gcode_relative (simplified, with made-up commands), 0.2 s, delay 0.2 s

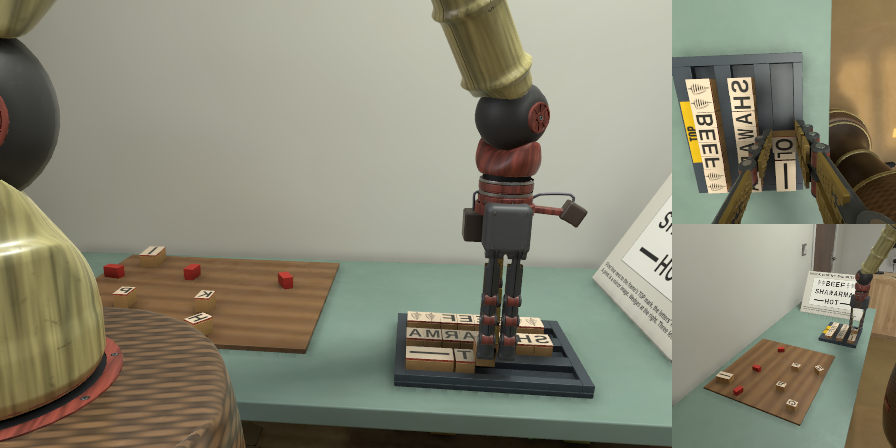R 272 -495 62, 0 1 -100, -97 26 0, 33. Base. Camera -392 -195 386, 96 -14 -25, -14 -99 0

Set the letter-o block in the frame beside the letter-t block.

G91 G1 X0.0 Y1.2 Z-6.7 A0.0 B0.0 C0.0 S24.1
